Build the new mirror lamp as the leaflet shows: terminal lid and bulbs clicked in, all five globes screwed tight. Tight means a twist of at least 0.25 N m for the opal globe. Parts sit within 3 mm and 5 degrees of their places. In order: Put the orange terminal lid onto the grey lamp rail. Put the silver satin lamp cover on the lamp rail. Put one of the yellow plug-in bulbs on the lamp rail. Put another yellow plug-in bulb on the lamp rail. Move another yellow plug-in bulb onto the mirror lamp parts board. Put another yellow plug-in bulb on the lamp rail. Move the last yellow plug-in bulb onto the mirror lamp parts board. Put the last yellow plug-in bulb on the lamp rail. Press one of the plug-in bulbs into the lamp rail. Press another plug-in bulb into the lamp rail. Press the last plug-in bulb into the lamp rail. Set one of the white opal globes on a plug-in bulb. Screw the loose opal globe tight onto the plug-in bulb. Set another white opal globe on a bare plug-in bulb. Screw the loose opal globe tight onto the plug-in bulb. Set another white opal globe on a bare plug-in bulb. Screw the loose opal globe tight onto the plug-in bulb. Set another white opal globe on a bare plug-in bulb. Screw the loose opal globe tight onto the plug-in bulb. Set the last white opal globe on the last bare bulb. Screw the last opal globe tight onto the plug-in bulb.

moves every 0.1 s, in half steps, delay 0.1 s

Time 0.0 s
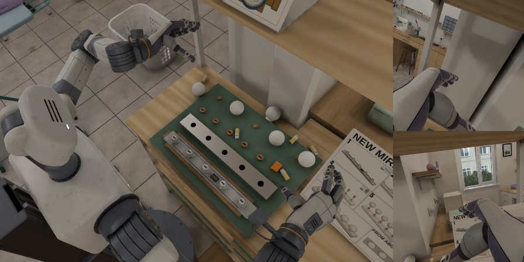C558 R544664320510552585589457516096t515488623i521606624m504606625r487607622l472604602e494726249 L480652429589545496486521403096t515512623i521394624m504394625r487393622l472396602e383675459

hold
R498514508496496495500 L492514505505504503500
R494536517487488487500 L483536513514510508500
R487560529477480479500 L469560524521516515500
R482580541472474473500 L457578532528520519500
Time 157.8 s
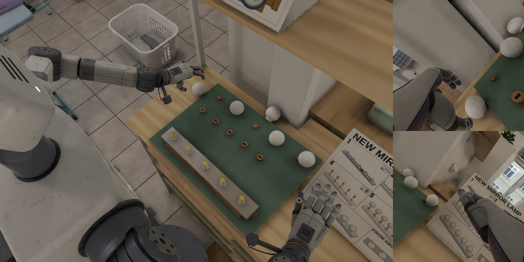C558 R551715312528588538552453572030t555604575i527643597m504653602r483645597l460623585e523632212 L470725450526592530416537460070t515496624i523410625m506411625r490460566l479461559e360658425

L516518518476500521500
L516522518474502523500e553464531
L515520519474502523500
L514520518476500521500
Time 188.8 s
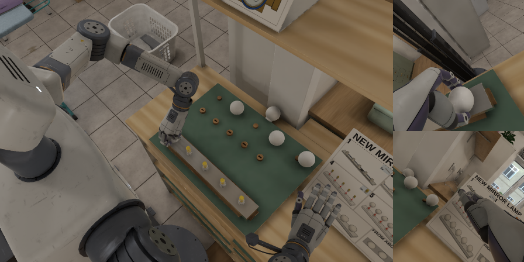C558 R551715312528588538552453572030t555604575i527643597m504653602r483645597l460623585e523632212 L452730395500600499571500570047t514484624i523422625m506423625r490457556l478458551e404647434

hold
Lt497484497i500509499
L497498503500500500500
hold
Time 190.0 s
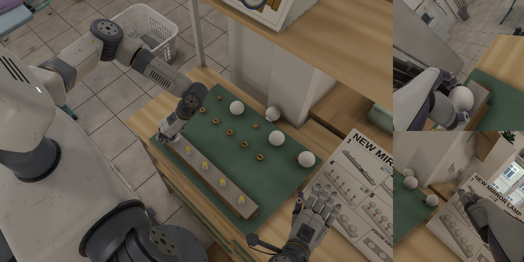C558 R551715312528588538552453572030t555604575i527643597m504653602r483645597l460623585e523632212 L452730395500600499595500532045t517483624i524422625m504424625r490457556l478458552e414645431

L499500501500498500500t493466489m503516495
hold
hold
Lt494465489i497517496
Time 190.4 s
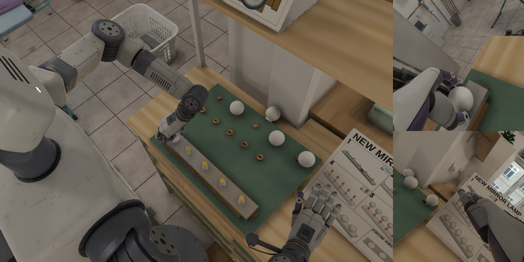C558 R551715312528588538552453572030t555604575i527643597m504653602r483645597l460623585e523632212 L451730395500600499597500523045t517483624i525424625m506424625r490457556l478458551e414646431

hold
hold
L500500497500506500500
L500500497500510500500
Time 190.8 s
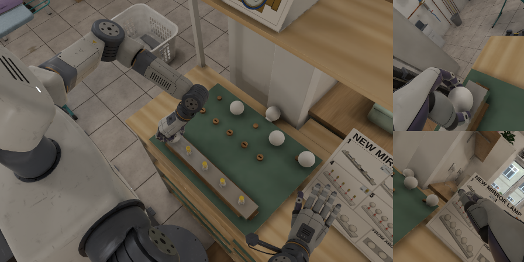C558 R551715312528588538552453572030t555604575i527643597m504653602r483645597l460623585e523632212 L451730395500600499597500523045t516483624i524424625m506424625r490457556l478458551e414646431

L500500497500518500500
L500500497500526500500
L500500497500530500500
L500500500500500500500t490465489
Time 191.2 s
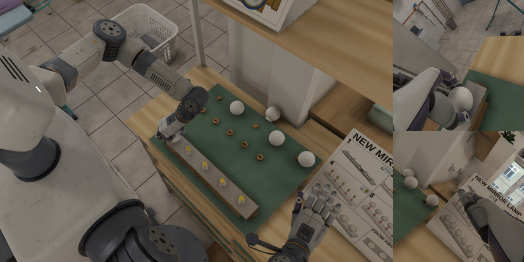C558 R551715312528588538552453572030t555604575i527643597m504653602r483645597l460623585e523632212 L451730395500600499599500513045t518483624i523424625m506424625r490457556l478458551e416645431

hold
hold
hold
hold
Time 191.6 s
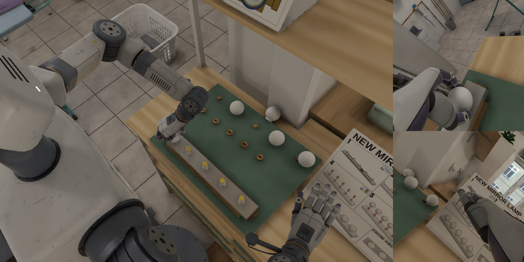C558 R551715312528588538552453572030t555604575i527643597m504653602r483645597l460623585e523632212 L451730395500600499599500515045t517483624i524424625m506424625r490457556l478458551e415646431

Lt493467491i499516497m500516496
Lt494484497i500508499m501508498
Lt500501500i500499500m501500500
Lt500502500i500498500m500498500
Lt499504500i500496500m500496500
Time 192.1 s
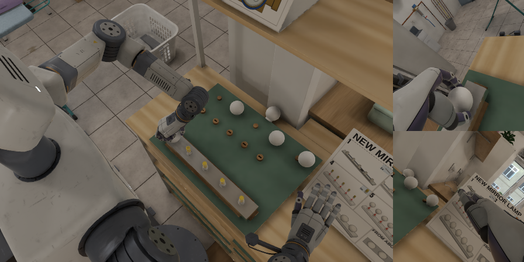C558 R551715312528588538552453572030t555604575i527643597m504653602r483645597l460623585e523632212 L451730395500600499599500515046t517484624i524424625m506423625r490457556l478458551e415646431

Lt498511500i500489500m499488500r500502502l500501502
Lt498514499i499486500m500486500r500501504l500501503
Lt499508500i500492500m500492500r500503505l501502506
Lt499502500i500498500r500501506l501501504
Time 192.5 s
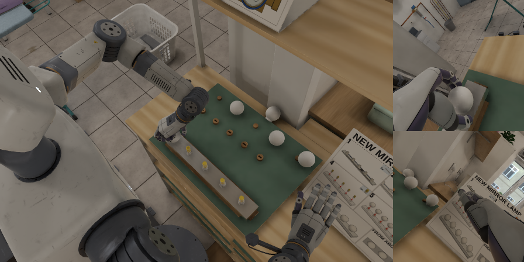C558 R551715312528588538552453572030t555604575i527643597m504653602r483645597l460623585e523632212 L452730395500600499599500514062t516492625i524415626m506415625r490458557l478459552e415646431

hold
Lm500501500r500500504l500500502
L500496500t500499500r500500502
L500494500r500500502l500500502
